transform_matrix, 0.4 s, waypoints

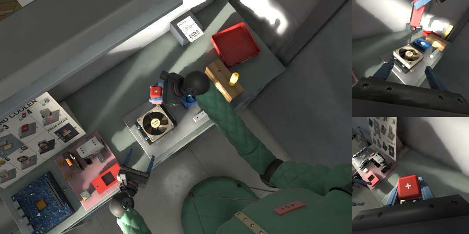R 668 65 1055, 41 63 -66, 84 -54 0, 42. L 497 222 949, 63 -68 -38, -74 -68 0, 81. Base. Camera 330 166 2135, 19 -12 -97, -50 -87 0
right matrix: 0.360 0.839 0.407 0.668 0.559 -0.543 0.626 0.065 0.747 0.002 -0.665 1.055; gripper: 0.042
left matrix: 0.256 -0.735 0.628 0.497 -0.276 -0.678 -0.681 0.222 0.926 0.001 -0.377 0.949; gripper: 0.081
base: 0.000 0.000 0.000

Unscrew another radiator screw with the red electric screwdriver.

right matrix: 0.363 0.840 0.403 0.669 0.565 -0.543 0.622 0.066 0.741 0.002 -0.671 1.045; gripper: 0.031
left matrix: 0.256 -0.735 0.628 0.498 -0.276 -0.678 -0.681 0.222 0.926 0.001 -0.377 0.949
